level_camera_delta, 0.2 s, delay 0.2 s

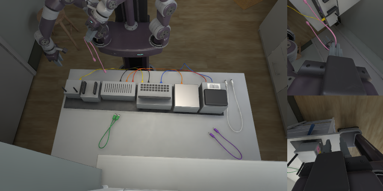R -548 1022 693, 0 100 0, -3 0 100, 30. L -291 764 656, -59 74 -31, -40 -61 -68, 3. Base. Camera 1139, -2 91 41, 100 2 0

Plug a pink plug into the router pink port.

R500500500 L500500500500500500498 B500500500
